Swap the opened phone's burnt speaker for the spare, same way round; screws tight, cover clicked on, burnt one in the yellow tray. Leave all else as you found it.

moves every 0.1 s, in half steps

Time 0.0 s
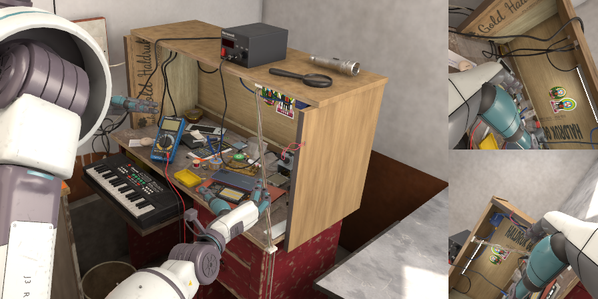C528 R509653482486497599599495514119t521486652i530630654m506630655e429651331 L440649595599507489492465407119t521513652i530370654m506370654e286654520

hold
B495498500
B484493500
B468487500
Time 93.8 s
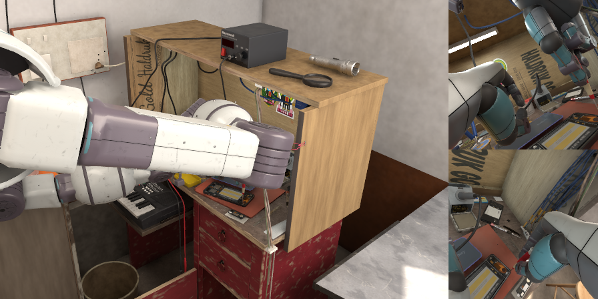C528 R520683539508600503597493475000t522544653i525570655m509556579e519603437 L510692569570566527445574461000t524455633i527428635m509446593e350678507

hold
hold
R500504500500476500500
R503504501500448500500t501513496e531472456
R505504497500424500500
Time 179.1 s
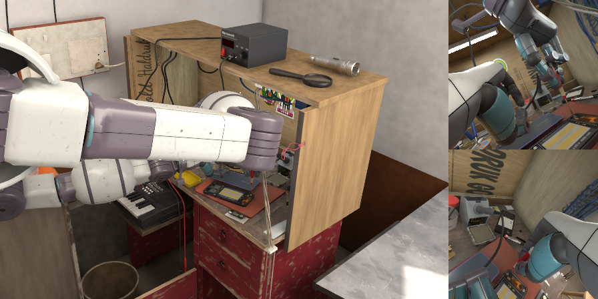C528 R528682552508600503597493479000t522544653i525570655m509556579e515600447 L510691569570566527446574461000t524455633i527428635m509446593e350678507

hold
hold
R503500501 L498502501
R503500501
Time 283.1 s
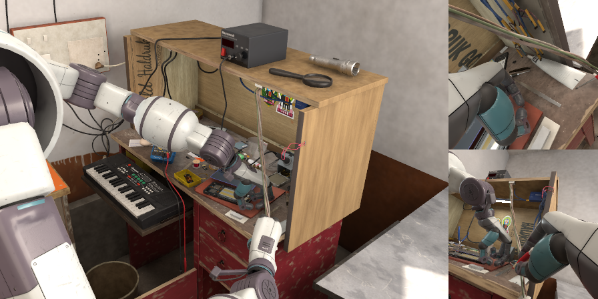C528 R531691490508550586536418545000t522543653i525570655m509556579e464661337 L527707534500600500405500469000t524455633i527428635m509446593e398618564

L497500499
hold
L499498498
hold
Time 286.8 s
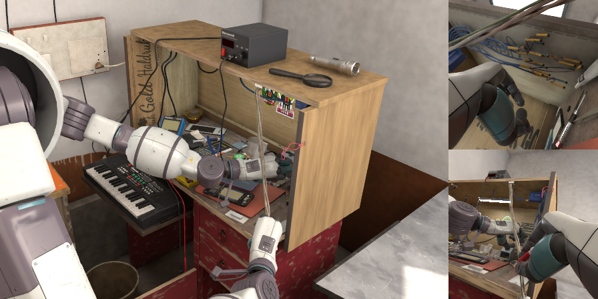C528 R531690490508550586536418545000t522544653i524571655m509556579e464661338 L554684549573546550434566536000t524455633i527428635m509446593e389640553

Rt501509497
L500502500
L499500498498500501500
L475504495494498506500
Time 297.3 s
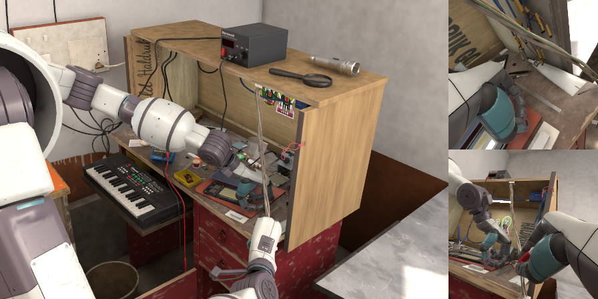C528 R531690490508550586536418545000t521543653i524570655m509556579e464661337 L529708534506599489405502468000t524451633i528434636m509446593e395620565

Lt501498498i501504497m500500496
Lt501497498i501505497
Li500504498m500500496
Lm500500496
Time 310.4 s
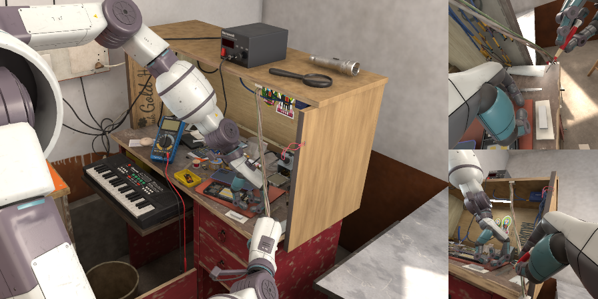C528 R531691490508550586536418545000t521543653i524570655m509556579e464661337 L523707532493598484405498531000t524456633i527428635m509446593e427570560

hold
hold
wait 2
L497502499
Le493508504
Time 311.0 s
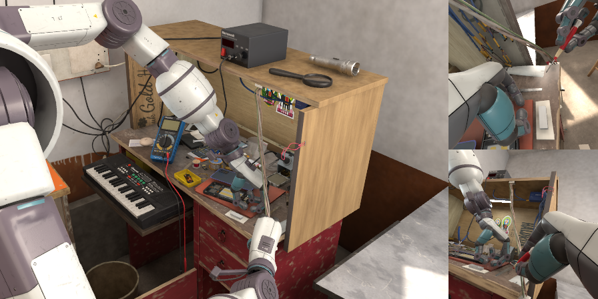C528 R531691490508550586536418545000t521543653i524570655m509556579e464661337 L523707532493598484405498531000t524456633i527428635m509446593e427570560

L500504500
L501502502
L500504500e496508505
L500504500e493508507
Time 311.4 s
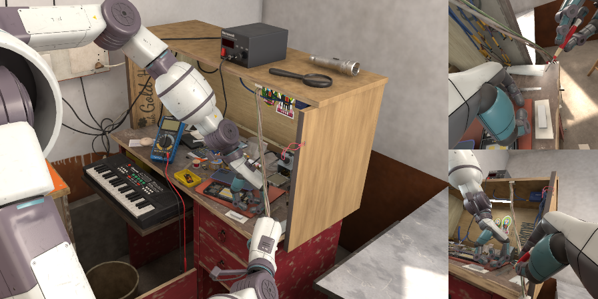C528 R531691490508550586536418545000t521543653i524570655m509556579e464661338 L523707531493598484405498531000t524456633i527428635m509446593e426572560

Le493508504
R500500500 L500500500
hold
hold
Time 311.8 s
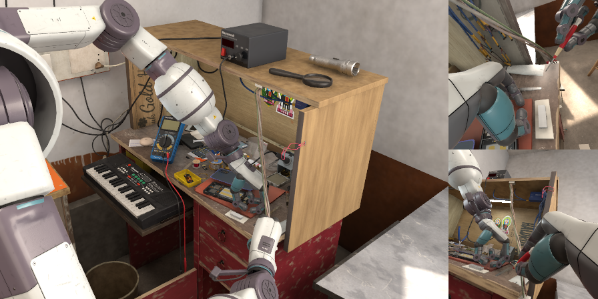C528 R531691490508550586536418545000t521543653i524570655m509556579e464661338 L523708531493598484405498531000t524456633i527428635m509446593e425573561

hold
hold
hold
Lt501499500
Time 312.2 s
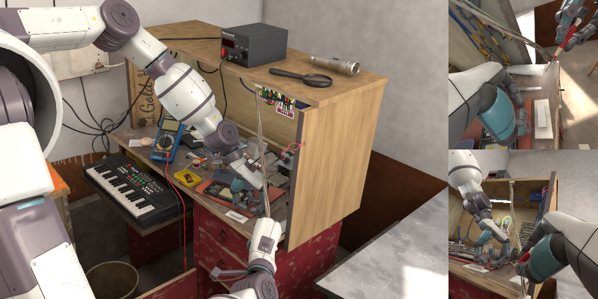C528 R531691490508550586536418545000t521543653i524570655m509556579e464661338 L523708531493598484405498531000t524456633i527428635m509446593e425573561

hold
hold
hold
hold
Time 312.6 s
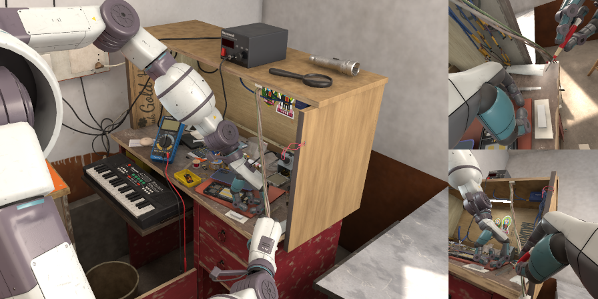C528 R531691490508550586536418545000t521543653i524570655m509556579e464661338 L523708531493598484405498531000t525455633i527428635m509446593e425573561

hold
Li500501500
hold
Ri502491497
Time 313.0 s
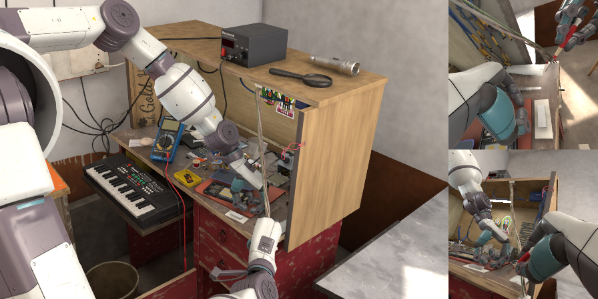C528 R531691490508550586536418545000t521543653i524570655m509556579e464661337 L523708531493598484405498531000t525455633i527428635m509446593e425573561

hold
hold
hold
hold
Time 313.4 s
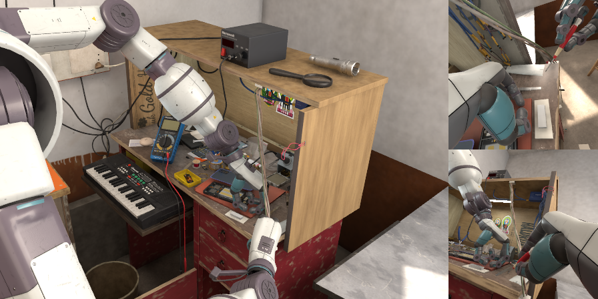C528 R531691490508550586536418545000t522543653i525570655m509556579e464661337 L523708531493598484405498531000t525455633i527429635m509446593e425573561

hold
hold
Li500499500
hold
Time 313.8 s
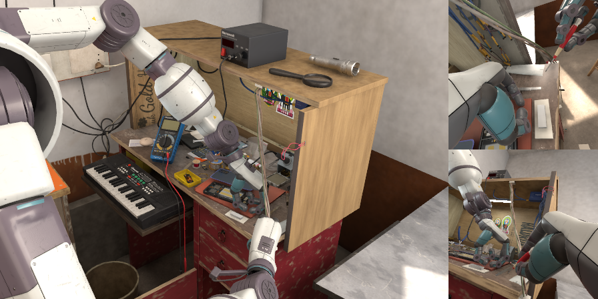C528 R531691490508550586536418545000t522543653i525570655m509556579e464661338 L523708531493598484405498531000t525455633i527428635m509446593e425573561

hold
L501500502t500501500
hold
L501500502
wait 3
Lt499497500i500503500
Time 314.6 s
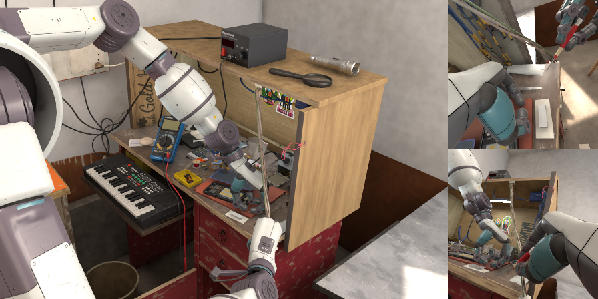C528 R531691490508550586536418545000t522543653i525570655m509556579e464661338 L523708532493598484405498531000t525455633i527428635m509446593e425573561

Lt499495500i500505500
hold
Lt500496500i500505500
Lt500501500i500501500
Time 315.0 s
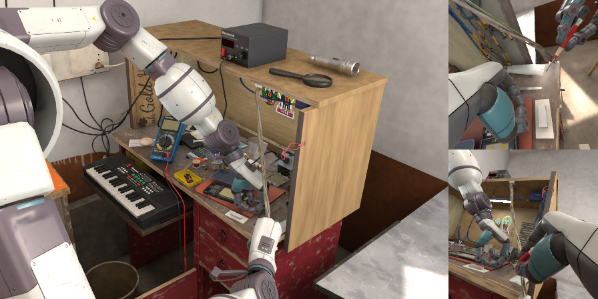C528 R531691490508550586536418545000t522543653i525570655m509556579e464661338 L523708532493598484405498531000t524451633i527433636m509446593e425573561

Lt501498499i501503499m500500498
Lm500500496
Li500502499
Lm500500496
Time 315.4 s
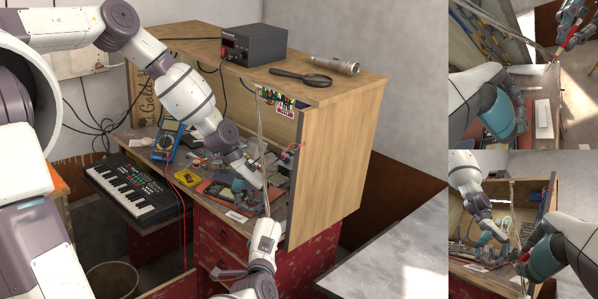C528 R531691490508550586536418545000t522543653i525570655m509556579e464661338 L523708532493598484405498531000t524451633i528434635m509446589e425573561

Lm500500497
Lm500500497
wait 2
Lm500500499
hold
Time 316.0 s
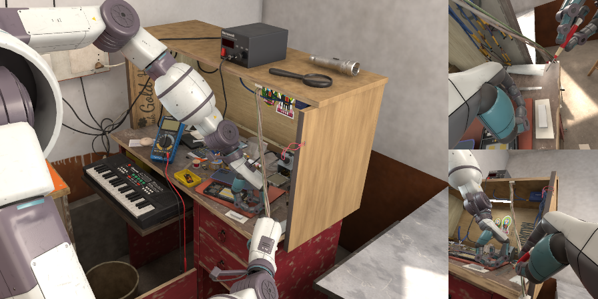C528 R531691490508550586536418545000t522543653i525570655m509556579e464661338 L523708532493598484405498531000t524451633i528434635m509446585e425573561

Le510490493
hold
L501498502
L499496503
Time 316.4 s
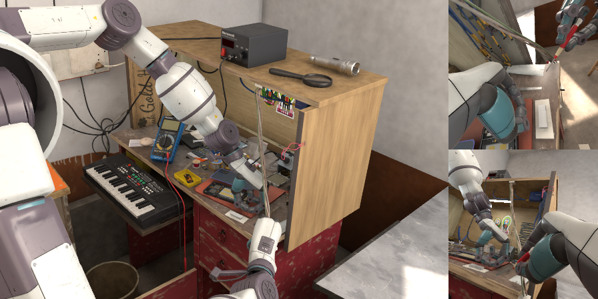C528 R531691490508550586536418545000t522543653i525570655m509556579e464661337 L523708532493598484405498531000t524451633i528434635m509446585e426572560

L499494503
L500494500
L500492500
L501490497503500501500m500500499
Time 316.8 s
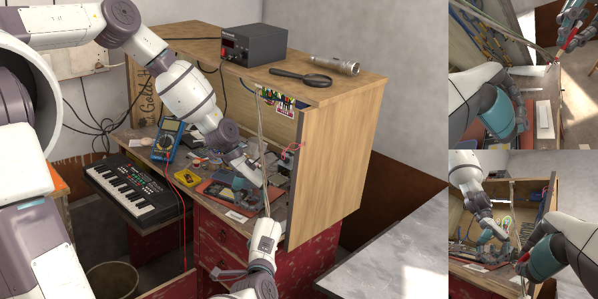C528 R531691490508550586536418545000t522543653i525570655m509556579e464661337 L523706532493598484405498531000t524451633i528434635m509446585e426570560

L501490497508502497500
L501492497516502495500
L499496498525502491500
L501496494528504489500
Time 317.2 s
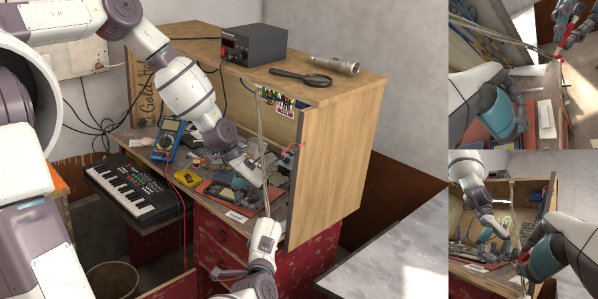C528 R531691490508550586536418545000t522543653i525570655m509556579e464661337 L523705532498600497405499532000t524451633i528434635m509446584e428565559

Rt503509498 L502496492524504489500i500502499
L502498496519502492500e506486494
L499500498516502495500m500500499
L498502501516502495500
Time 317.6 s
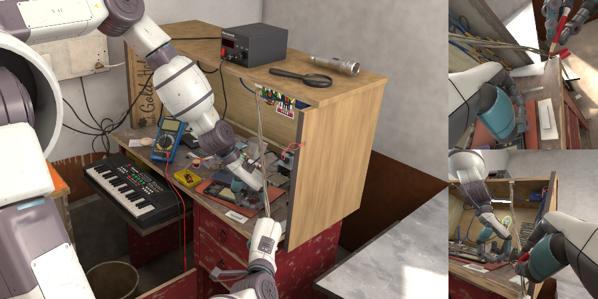C528 R531691490508550586536418545000t523543653i525570655m509556579e464661337 L524704532503600509406500534000t524451633i528434635m509446584e429561557

L497502499518502495500
L499498498523502492500
L501496494528504489500e489512509
L498500494532504487500e482528516
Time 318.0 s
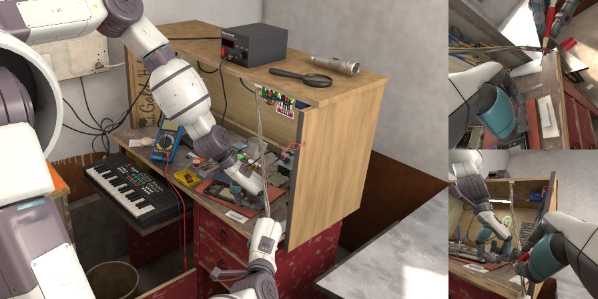C528 R531691490508550586536418545000t523543653i525570655m509556579e464661337 L524704532510596526407500536000t524451633i528434635m509446583e428562558

L498500497535504487500e482536516
L498500497535504487500e484540515
L501498497530504488500e484538513
L499502496517502494500
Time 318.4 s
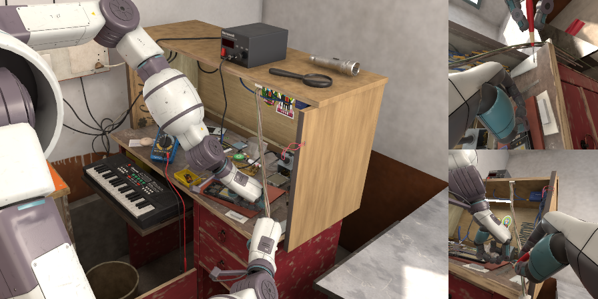C528 R531691490508550586536418545000t523543653i525570655m509556579e464661337 L524704532518588544407500538000t524451633i528434635m509446583e425569561

L502498499
hold
hold
hold
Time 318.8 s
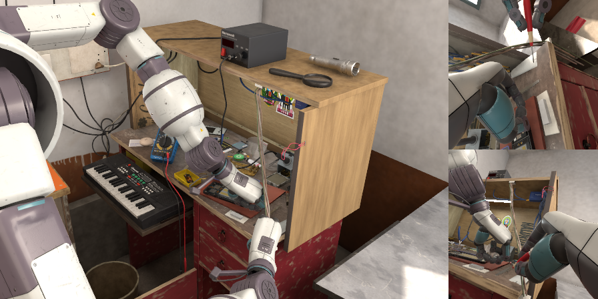C528 R531691490508550586536418545000t523543653i525570655m509556579e464661337 L524703532519587546407500538000t524451633i528434635m509446583e425570561

L499502498513502494500e487530509
L498504497526504488500e477554512
L494506494532506484500e474568512
L499500498534506483500e477566508
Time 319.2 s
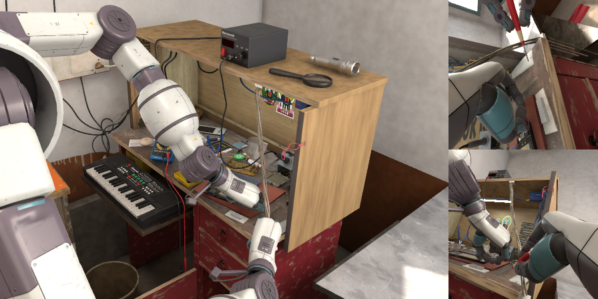C528 R531691490508550586536418545000t523543653i525570655m509556579e464661337 L524703532527576559409501541000t524451633i528434635m509446583e422578563

L498504497532504484500e478570503
L498506497532504484500e478574500
L499504498534504483500e476572496
L498506497534506483500e477574494
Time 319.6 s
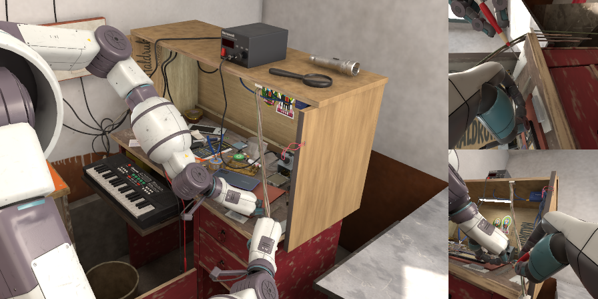C528 R531691490508550586536418545000t523543653i525570655m509556579e464661337 L524703532536558573410501544000t524451633i528434635m509446583e417592563

L498504497534506483500e477572491
L496506498532506484500e476572489
L498506497532504484500e477572486
L497506499534504483500e479568483
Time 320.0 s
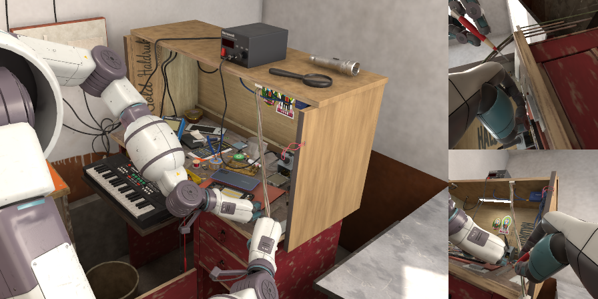C528 R531691490508550586536418545000t523543653i525570655m509556579e464661337 L524702532544536582412501547000t524451633i528434635m509446583e413606561

Rt501509497 L497508499532504484500
L497506499531506485500
L501504497520504490500
L499506498
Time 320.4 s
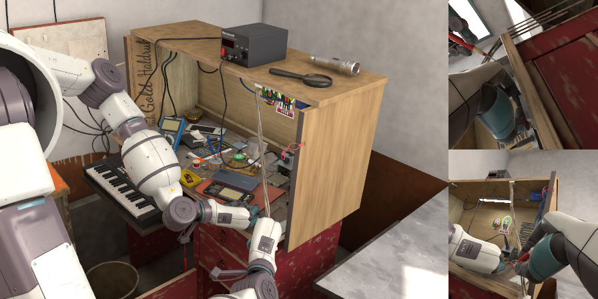C528 R531691490508550586536418545000t522543653i525570655m509556579e464661337 L524703532549518585413501549000t524451633i528434635m509446583e412614558

hold
hold
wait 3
L502502499
L500504500
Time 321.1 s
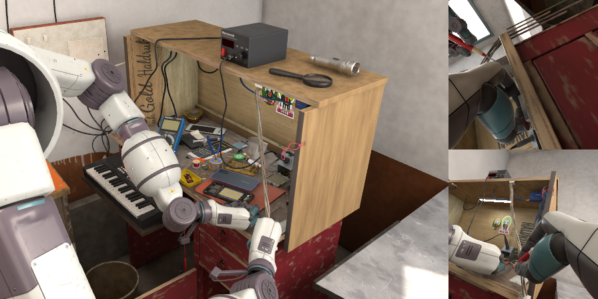C528 R531691490508550586536418545000t522543653i525570655m509556579e464661337 L524703532549518586413501549000t524451633i528434635m509446583e412614557

L500504500
hold
L500502500
L500504500
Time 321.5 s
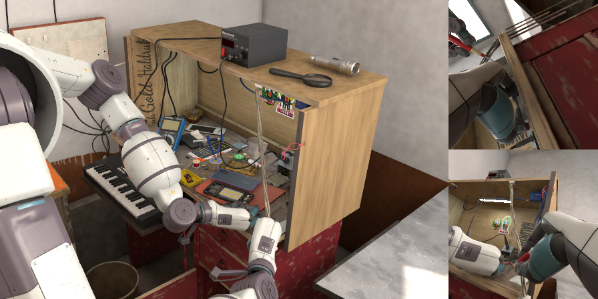C528 R531691490508550586536418545000t522543653i525570655m509556579e464661337 L524704532549518586413501549000t524451633i528434635m509446583e412615557

hold
L500502500
L500500500m500500501
hold
Lm500500502
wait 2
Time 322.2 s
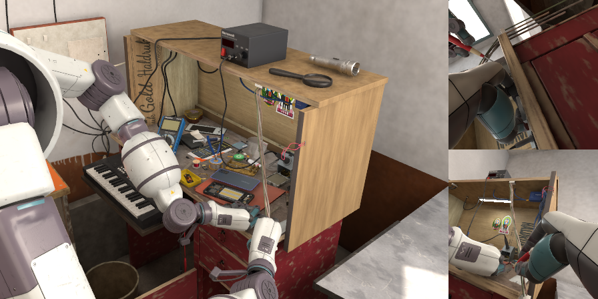C528 R531691490508550586536418545000t522543653i525570655m509556579e464661337 L524704532549518586413501549000t524451633i528434635m509446585e412615557

hold
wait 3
Lt500499500i500500499m500500503
Lt500501500i500499500m500501504
Lt500504500i499496500m500500506
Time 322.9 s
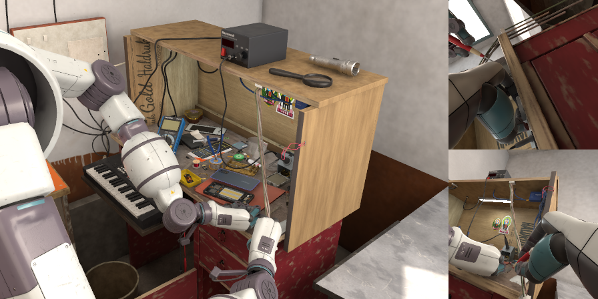C528 R531691490508550586536418545000t522543653i525570655m509556579e464661337 L524704532549518586413501549000t524451633i528433635m509446589e412615557

Lt500505500i499495500m500500503
Lm500499502
Li500497500
hold
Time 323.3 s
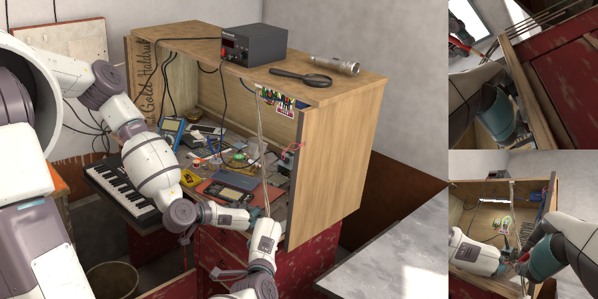C528 R531691490508550586536418545000t522543653i525570655m509556579e464661337 L524704532549518586413501549000t524456633i527428635m509446591e412615557

hold
hold
hold
Li499499501
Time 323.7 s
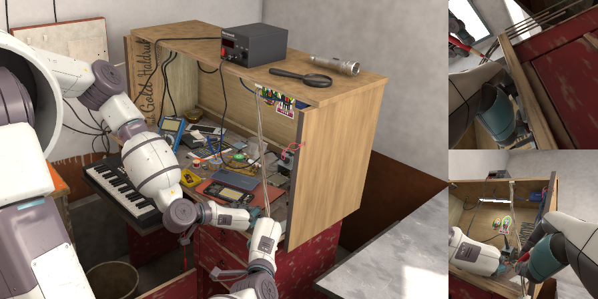C528 R531691490508550586536418545000t522543653i525570655m509556579e464661337 L524704532549518586413501549000t524456633i527428635m509446592e412615557

hold
hold
L500496500
L500492500
